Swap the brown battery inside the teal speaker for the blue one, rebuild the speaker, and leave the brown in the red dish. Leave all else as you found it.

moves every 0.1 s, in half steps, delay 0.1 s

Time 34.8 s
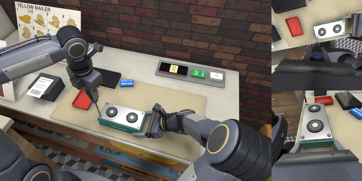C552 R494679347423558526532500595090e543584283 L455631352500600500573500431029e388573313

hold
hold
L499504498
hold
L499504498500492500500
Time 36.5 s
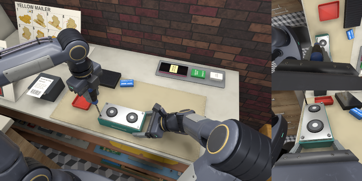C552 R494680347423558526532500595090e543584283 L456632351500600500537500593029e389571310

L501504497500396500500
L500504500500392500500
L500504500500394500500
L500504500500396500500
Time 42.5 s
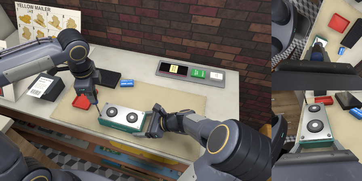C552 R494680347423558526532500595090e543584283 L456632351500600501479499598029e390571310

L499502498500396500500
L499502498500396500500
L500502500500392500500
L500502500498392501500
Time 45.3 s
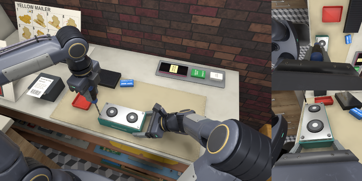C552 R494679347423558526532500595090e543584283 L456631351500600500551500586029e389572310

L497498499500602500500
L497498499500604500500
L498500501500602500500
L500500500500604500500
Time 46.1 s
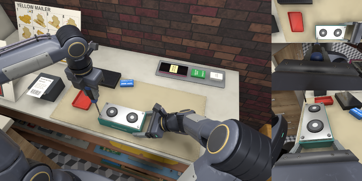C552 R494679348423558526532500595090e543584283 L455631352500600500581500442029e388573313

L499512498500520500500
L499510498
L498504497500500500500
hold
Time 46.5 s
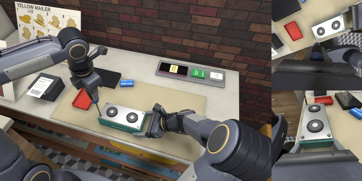C552 R494680348423558526532500595090e543584283 L456632352500600500570500429029e388573313

hold
L499502498500456500500
L498502497500412500500
L498502497500396500500
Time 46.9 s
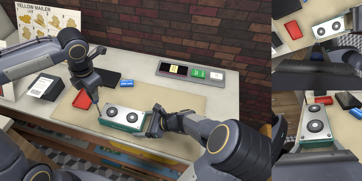C552 R494680347423558526532500595090e543584283 L456632352500600500578500438029e388573313

L499502496500396500500
L499502496500396500500
L499502496500396500500
L499502496500392500500
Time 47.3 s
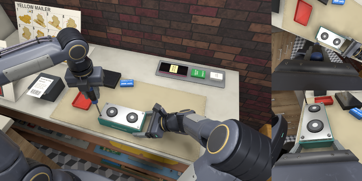C552 R494680347423558526532500595090e543584283 L456632351500600500600500510029e388572311

L501502497500392500500
L501502497500394500500
L501502497500394500500
L501502497500392500500
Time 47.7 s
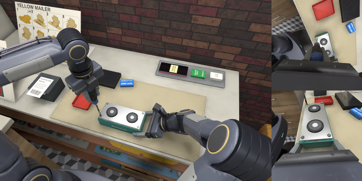C552 R494680347423558526532500595090e543584283 L456632351500600500555500584029e389571310

L501502497500394500500
L501502497500396500500
L500502500500394500500
L500502500497396499500
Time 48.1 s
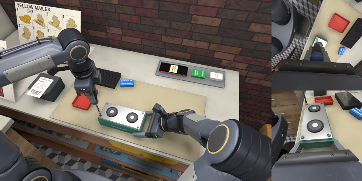C552 R494680347423558526532500595090e543584283 L456632351500600501489499599029e389571310

L500502500500396500500
L499502498500394500500
L499502498500394500500
L500502500500394500500
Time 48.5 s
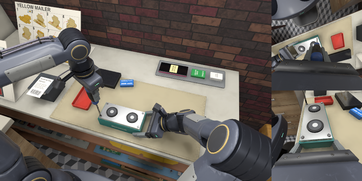C552 R494680347423558526532500595090e543584283 L457632351500600500422500563029e390571309

L498502501498396501500
L497502499499396498500
L497502499500394500500
L499502498500394500500
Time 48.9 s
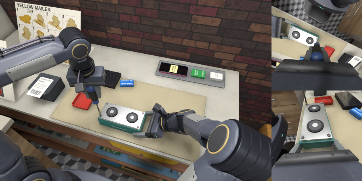C552 R494680347423558526532500595090e543584283 L457632352500600500401500490029e391571309

L497500499500404500500
L499494498500438500500
L498486497500484500500
L499488496500540500500
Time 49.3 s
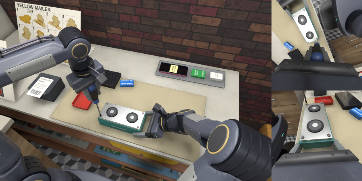C552 R494680347423558526532500595090e543584283 L456632352500600500428500431029e391570308

L501494497500582500500
L501498497500598500500
L501498497500602500500
L499498496500604500500
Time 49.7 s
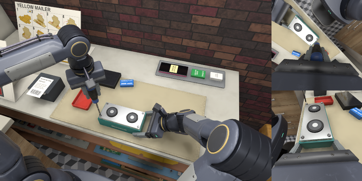C552 R494680347423558526532500595090e543584283 L457630352500600500401500483029e391571309

L499498496500604500500
L498498497500604500500
L498498497500602500500
L498500497500602500500
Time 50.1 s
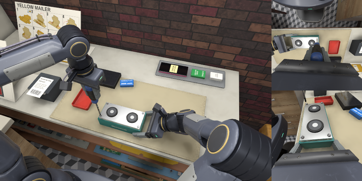C552 R494680348423558526532500595090e543584283 L457630351500600500418500558029e390571309

L498500497501606502500
L496498498501604502500
L496498498500602500500
L496498498500604500500
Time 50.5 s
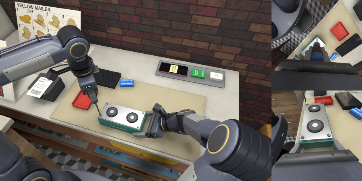C552 R494680348423558526532500595090e543584283 L456630351500600500484500599029e390571309

L496498498500602500500e494504509
L497498499500600500500
L497500499500604500500
L499498498500606500500
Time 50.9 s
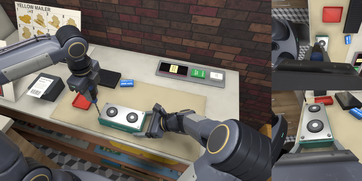C552 R494680348423558526532500595090e543584283 L456630351500600500549500587029e389572310

L497498499500602500500
L498498501500604500500
L498500501500604500500
L500500500500604500500
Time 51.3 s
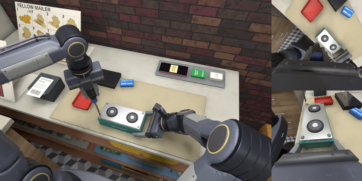C552 R494680348423558526532500595090e543584283 L455630352500600500599500516029e388572311

L500498500500602500500
L498498501500606500500
L498500501500596500500
L499508498500560500500
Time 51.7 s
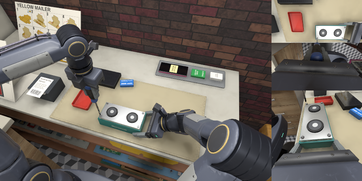C552 R494680348423558526532500595090e543584283 L455630352500600500582500442029e388573313

L501512497500520500500
L499508498
L498504497500500500500
hold
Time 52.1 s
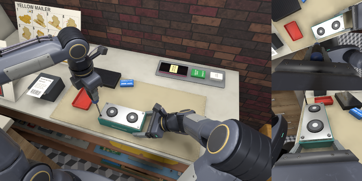C552 R494680348423558526532500595090e543584283 L456632352500600500570500429029e388573313

hold
L499502498500460500500
L498502497500418500500
L498502497500404500500
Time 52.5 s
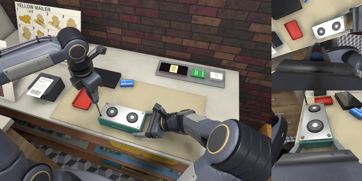C552 R494680348423558526532500595090e543584283 L456632352500600500578500438029e388573312

L498502497500402500500
L498502497500400500500
L499502496500402500500
L499502496498402501500
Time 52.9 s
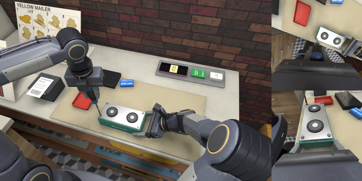C552 R494680348423558526532500595090e543584283 L455632352500600500599500515029e388572311

L501500497498408501500
L499486498500442500500
L499472498500476500500
L501472509500484500500
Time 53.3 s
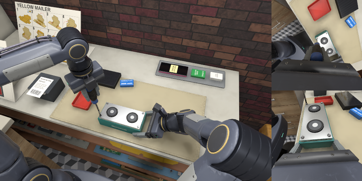C552 R494680348423558526532500595090e543584283 L456631351500600500579500561029e389572310

L505480521500476500500
L507490527500470500500
L508496526500470500500
L507498527500470500500
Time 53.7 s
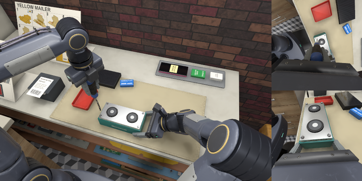C552 R494680348423558526532500595090e543584283 L457627356500600500565500576029e391572314

L507500527500470500500
L506500523500474500500
L504500519501478502500
L501500512503488501500
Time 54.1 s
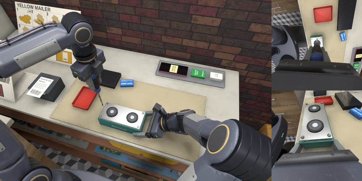C552 R494680348423558526532500595090e543584283 L458627361500600499549501587029e394573317

L499498503502496499500
hold
hold
hold
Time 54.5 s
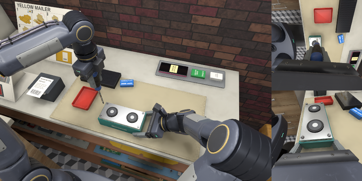C552 R494680348423558526532500595090e543584283 L459627363500600500544500590029e394573318

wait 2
L507508507500508500500
L515516519500516500500
L512518518500514500500
L508518512500510500500
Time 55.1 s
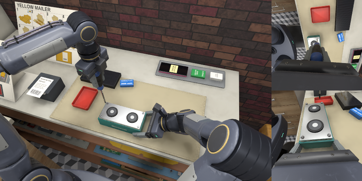C552 R494680348423558526533500595090e543584283 L461629366500600500551500586029e396574321

L503518505500506500500
L500516500
L499508498
hold
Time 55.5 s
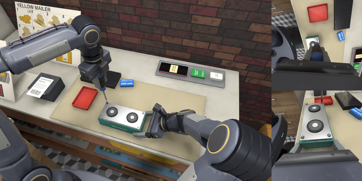C552 R494680348423558527533500595090e543584283 L462633367500600500554500584029e397575323

L499504498
hold
L499504498500492500500
L499504498500454500500
L499504498500412500500
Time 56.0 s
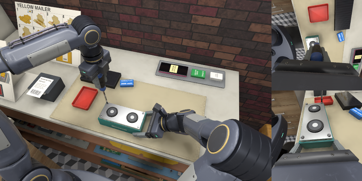C552 R494680348423558527533500595090e543584283 L462633367500600500541500591029e397574322

L499504498500394500500
L499504498500388500500
L499504498500388500500
L499504498500390500500
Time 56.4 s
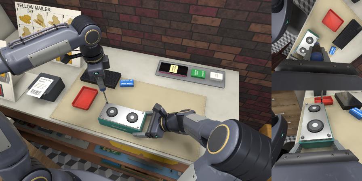C552 R494680348423558527533500595090e543584283 L462633367500600500462500593029e399573320

L500504500498390501500
L500502500498390501500
L499502498500390500500
L497502499500388500500
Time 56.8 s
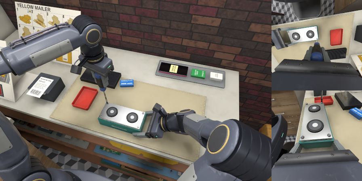C552 R494680348423558527533500595090e543584283 L462633367500600500411500545029e400573319

L497502499500388500500
L497502499498390501500
L497502499498390501500
L496502498500398500500
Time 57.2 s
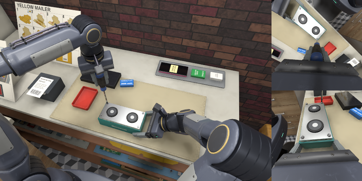C552 R494680348423558527533500595090e543584283 L462633368500600500407500464029e402572317

L498502497500434500500
hold
L499502498498496501500
hold
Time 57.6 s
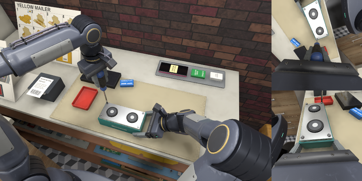C552 R494680348423558527533500595090e543584283 L462632368500600500427500432029e403571316

hold
L498494497
L498488497500506500500
L501488497500542500500
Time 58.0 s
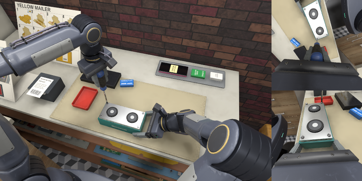C552 R494680348423558527533500595090e543584283 L462632368500600500427500432029e403571316

L501494497500582500500e493506515
L501498497500600500500
L498498497500604500500
L499498496500602500500
